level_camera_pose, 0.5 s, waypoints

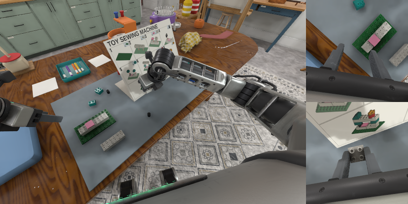R -25 382 386, -27 89 36, 80 0 60, 31. L -351 332 195, 12 91 41, 96 0 -28, 54. Base. Head -14 52. Camera 484, 0 79 62, 100 0 0
R494595346473589536580500560031 L412583299512591541596500472054 B500500500 E500500

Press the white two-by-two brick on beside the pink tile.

R452595321470589534575500566021
